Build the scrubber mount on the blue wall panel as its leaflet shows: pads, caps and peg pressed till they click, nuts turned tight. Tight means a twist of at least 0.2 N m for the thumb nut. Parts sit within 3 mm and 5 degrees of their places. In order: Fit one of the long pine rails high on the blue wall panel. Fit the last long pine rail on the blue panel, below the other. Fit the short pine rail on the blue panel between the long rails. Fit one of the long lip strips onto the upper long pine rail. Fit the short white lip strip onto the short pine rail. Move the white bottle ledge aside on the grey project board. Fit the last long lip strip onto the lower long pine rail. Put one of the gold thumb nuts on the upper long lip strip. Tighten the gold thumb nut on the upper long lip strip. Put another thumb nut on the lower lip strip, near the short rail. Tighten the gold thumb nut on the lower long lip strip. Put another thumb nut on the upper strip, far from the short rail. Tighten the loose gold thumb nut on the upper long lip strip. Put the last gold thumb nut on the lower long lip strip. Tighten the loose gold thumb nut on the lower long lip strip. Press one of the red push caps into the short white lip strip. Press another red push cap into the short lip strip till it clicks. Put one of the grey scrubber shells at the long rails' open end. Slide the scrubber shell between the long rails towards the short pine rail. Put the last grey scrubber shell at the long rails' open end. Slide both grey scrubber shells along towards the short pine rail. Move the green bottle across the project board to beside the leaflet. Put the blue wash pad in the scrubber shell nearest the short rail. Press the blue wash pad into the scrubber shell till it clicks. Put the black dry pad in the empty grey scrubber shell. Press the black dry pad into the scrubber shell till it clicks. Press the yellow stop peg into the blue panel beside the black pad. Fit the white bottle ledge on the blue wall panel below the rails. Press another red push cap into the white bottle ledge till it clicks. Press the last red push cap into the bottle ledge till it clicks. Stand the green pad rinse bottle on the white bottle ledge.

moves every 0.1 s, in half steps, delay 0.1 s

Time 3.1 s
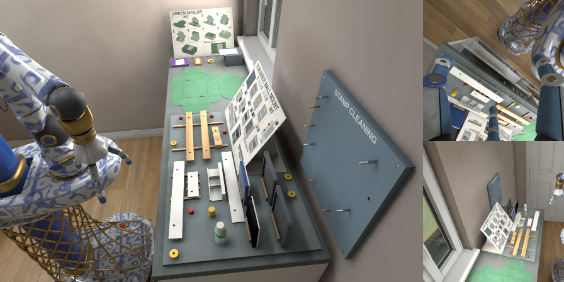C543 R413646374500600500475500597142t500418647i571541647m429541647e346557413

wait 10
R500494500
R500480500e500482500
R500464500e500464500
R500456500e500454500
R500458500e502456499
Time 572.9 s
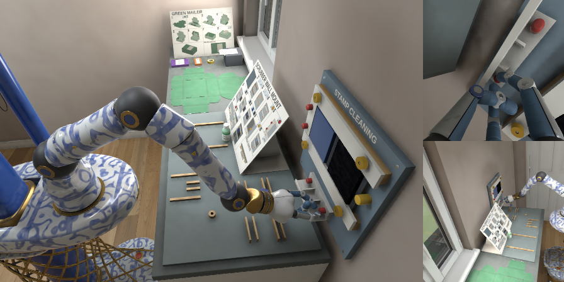C543 R562673357590543508542410504020t500528602i511506647m489506647e453585368

hold
hold
Rt500499498
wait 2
R506500501
R513500503
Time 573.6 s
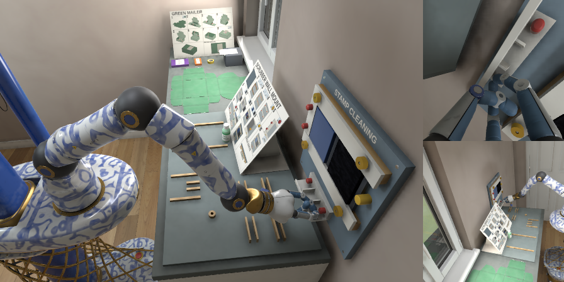C543 R562673357590543508542410504013t500528600i507503646m493503646e454585368

R514500501500502500500t500501501
R514498501
R517500502t500500498i497502500m503502500
R518500500t500499498i496505500m504504500
R517500502i496507500m505507501
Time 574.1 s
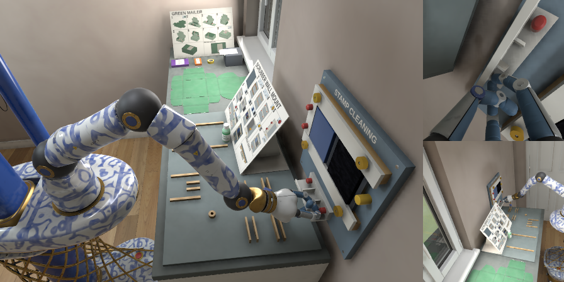C543 R564673357590543507543410504011t500528600i507500645m494500645e454586368

Rt500499499i497505500m504508502
hold
Rm503509502
R513500503t500501503m499504501
R498496501m499507502
R480488501t500501503m498510502
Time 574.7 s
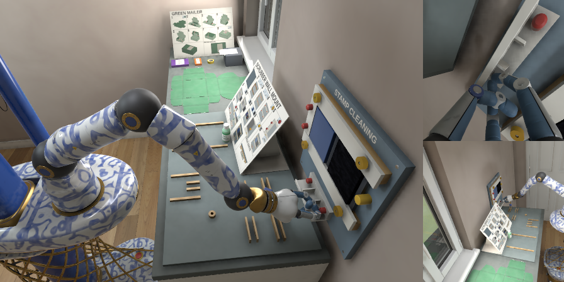C543 R564673357590543507543410504011t500528601i507501645m494501645e454586368

R459480500498498501500m499511502
R440478503t500500499m501502500
R423478517498494504500t500500498m502496499
R410478535498492510500m502493498
R405478552496490511500
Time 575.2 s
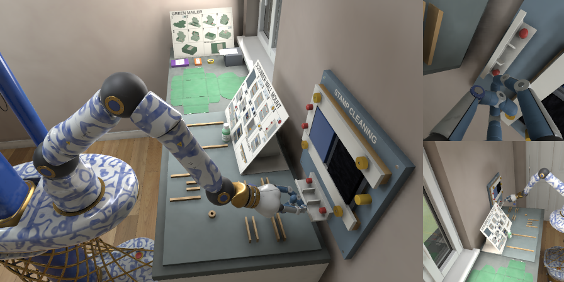C543 R547667361588546509545411507014t500528600i505504645m492507647e445573370

R410484564496490511500t500500501
R416490572496490511500m503498499
R419492577498488510500t500500502
R421494583498488510500
R426498587498488510500
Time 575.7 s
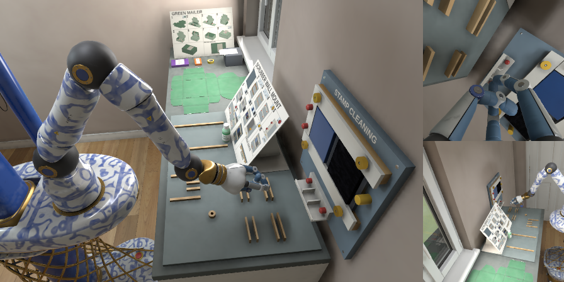C543 R525664380583553515552416514013t500528602i505504645m492504647e431561378

R429500590498488510500
R433500592498488507500t500500499
R436504592498488507500t500500498
R440506594498486507500
R442508597498486507500
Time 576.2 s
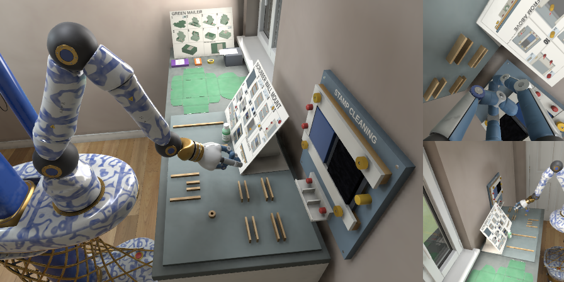C543 R509665402578559522555419521013t500528601i505504645m492504647e422556385

R445510597499486506500t500500501
R448514600501486504500
R452514599501486504500t500500502
R458518600501484504500e497508547
R463522603503484503500e505514550
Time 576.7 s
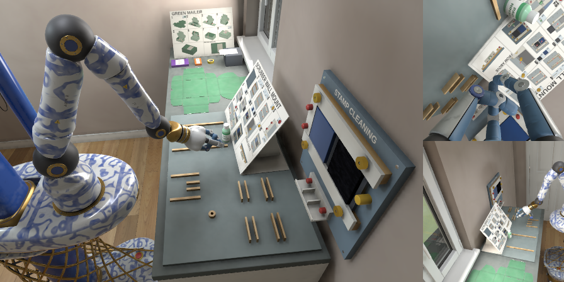C543 R494669431571562532555422529013t500528602i505504645m492504647e417555397

R473528603501484502500
R483534599501484502500t500500498
R501544595504484502500
R517550584504486502500
R527544558503490500500
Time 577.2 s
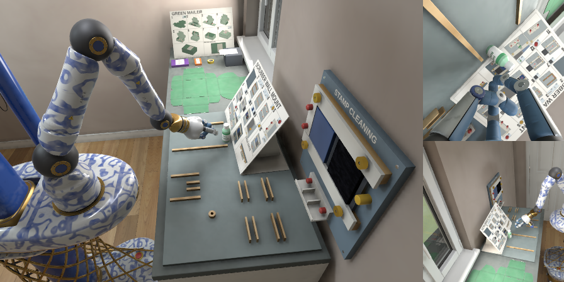C543 R491679456566562542552422535013t500528600i505504645m492504647e425564410

R528532534
R519516513t500500501
Rt500500502
hold
hold
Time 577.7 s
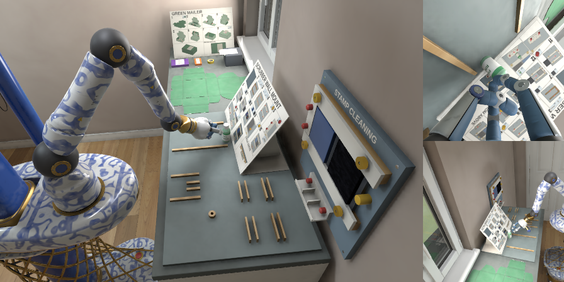C543 R495684461565562544551422535013t500528602i505504645m492504647e430569414

Ri510505501m492505499
Rt500500499i509504500
Rt500500498i509504499m492505499
Ri510505500m490506500
Ri511506501m489507501
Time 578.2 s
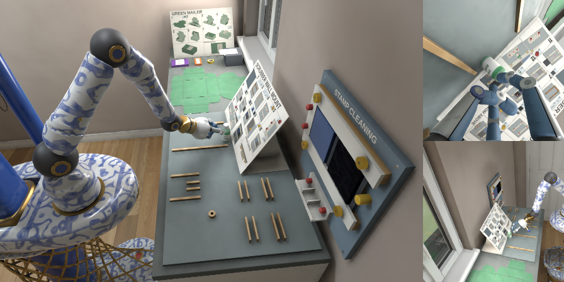C543 R495684461565562544551422535025t500528601i514508645m485509645e430569413

Ri513507501m488507501
Rt500500501i512507501m489506501
Rt500500502
hold
hold
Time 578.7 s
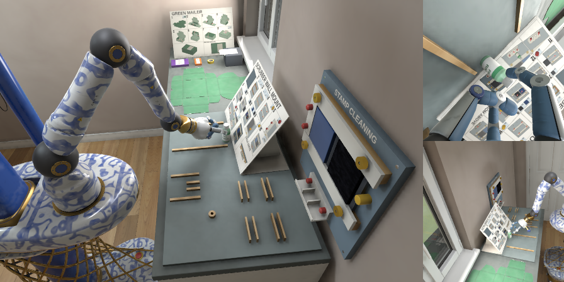C543 R495684461565562544551422535049t500528602i530517646m470517647e430569413

hold
hold
R512510508
R521520516
R524524519
R520520515
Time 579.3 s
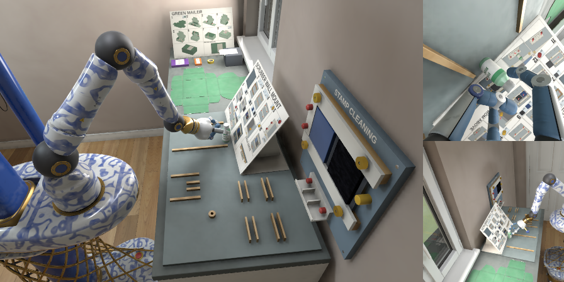C543 R498686463565562544551422535050t500528602i531518646m469518647e432571415

R516516510
R512512508
R507506505
hold
hold
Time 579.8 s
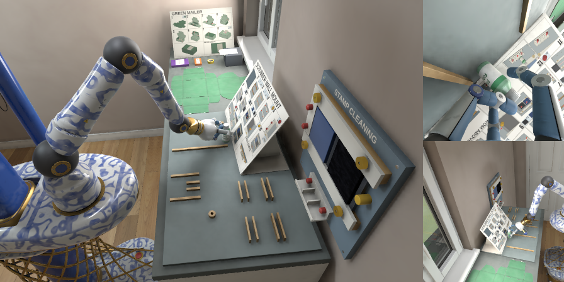C543 R501690465565562544551422535050t500528602i531518646m469518647e435576417

R500500500
Ri491495500m509495500
Ri491495502m510494501
Ri490494501m510494501
Ri490494500m510494500
Ri487493498m513494498
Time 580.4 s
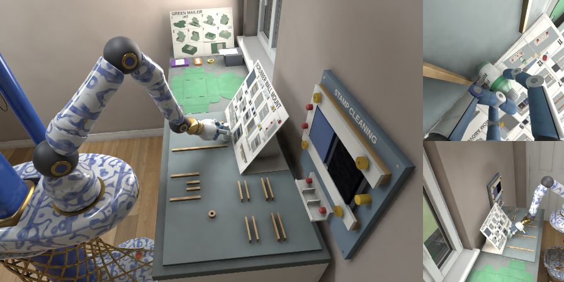C543 R501690465565562544551422535040t500528602i524514648m476513648e435576417

Ri486493497m515494497
hold
Ri486495496
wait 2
R500486500
R500466497
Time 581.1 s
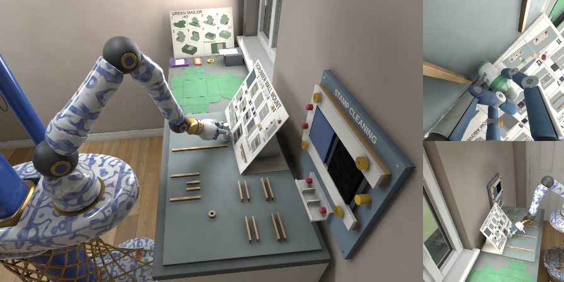C543 R501689465565562544551421535037t500528602i523511650m477511650e435576417

R502444490498502501500
R505432478500506503500
R512430454500510503500
R517434429498514504500
R520446414498514504500
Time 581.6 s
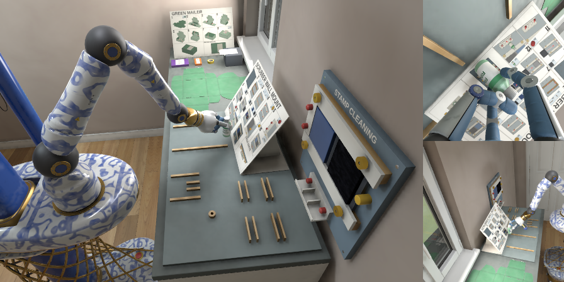C543 R503675460566563542553422533035t500528602i523509650m478508650e427566410

R522456407497514503500
R526466403497514503500
R526472403498514501500
R528476402498514501500
R529480401498514501500
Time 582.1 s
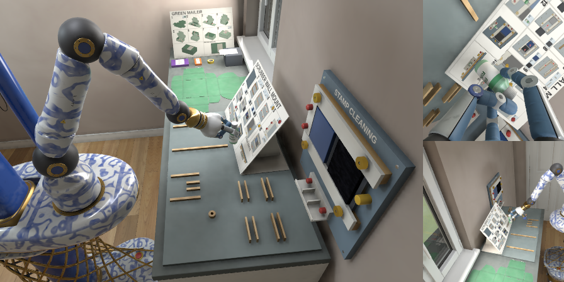C543 R509664433569565531560424527035t500528602i523509650m478508650e421556393

R532482401500514500500
R534486400500514500500
R535488401500514500500
R536490403499514498500
R540492404499514498500
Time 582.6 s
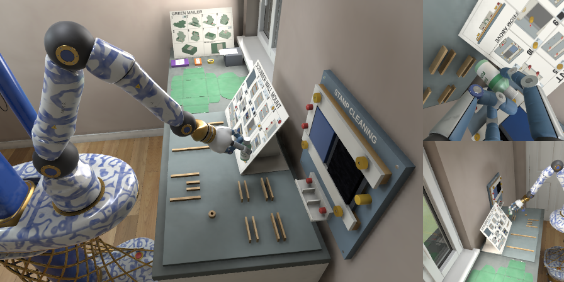C543 R517660409572566523563425520035t500528602i523509650m478508650e422555383

R543494405500514497500
R546498405500514497500
R551500408500514497500
R559502415500514497500
R566506423501514494500
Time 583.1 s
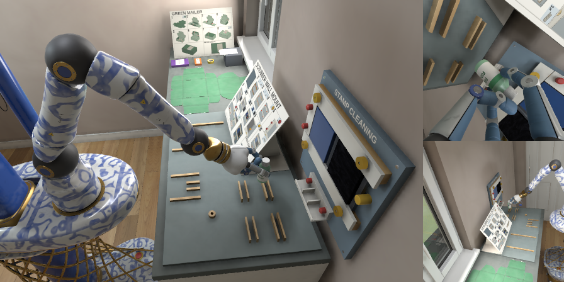C543 R529659384575564514563423512035t500528602i523509650m478508650e427558372

R573510440501512494500
R575512459501510494500
R564512481500508497500
R549508496
R525504502
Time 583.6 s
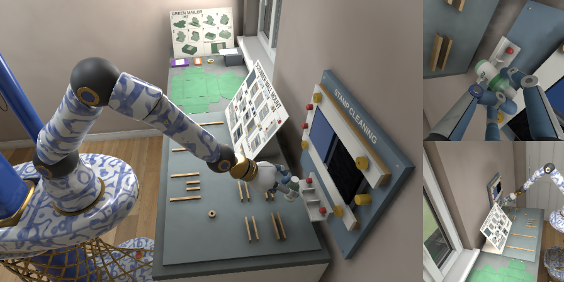C543 R548662370578562507562422505035t500528602i523509650m478508650e438567366

R508500504
hold
hold
hold
hold
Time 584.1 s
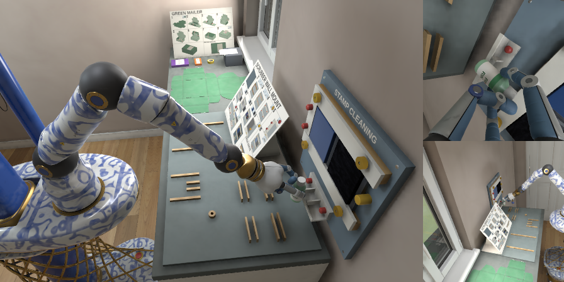C543 R551663370578562506562421505035t500528602i523509650m478508650e440569367

R514498501499500496500
R528498506498500494500
R532500505
R527500504499500498500
R524498501
